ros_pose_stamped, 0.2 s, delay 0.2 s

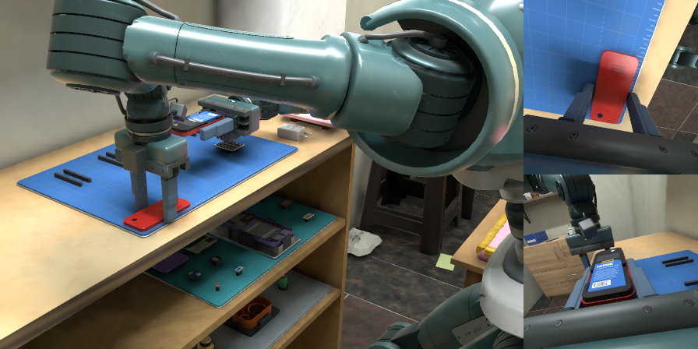R 502 55 95, 2 100 0, 100 -2 1, 47. L 458 202 19, 0 0 -100, -100 1 0, 51. Base. Camera -154 793 458, 52 -75 -41, -82 -57 1
right_pose: {position: {x: 0.5025, y: 0.0545, z: 0.0953}, orientation: {x: -0.501, y: -0.497, z: -0.507, w: 0.494}}
right_gripper: {position: 0.0467}
left_pose: {position: {x: 0.4584, y: 0.2015, z: 0.0187}, orientation: {x: 0.703, y: -0.711, z: -0.001, w: 0.001}}
left_gripper: {position: 0.0512}
base: {forward: 0.0000, left: 0.0000, turn_left: 0.000}

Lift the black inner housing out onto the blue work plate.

right_pose: {position: {x: 0.5024, y: 0.0546, z: 0.0955}, orientation: {x: -0.501, y: -0.497, z: -0.507, w: 0.494}}
right_gripper: {position: 0.0367}
left_pose: {position: {x: 0.4594, y: 0.2015, z: 0.0256}, orientation: {x: 0.704, y: -0.711, z: -0.001, w: -0.001}}
left_gripper: {position: 0.0580}
base: {forward: -0.0002, left: 0.0000, turn_left: 0.000}
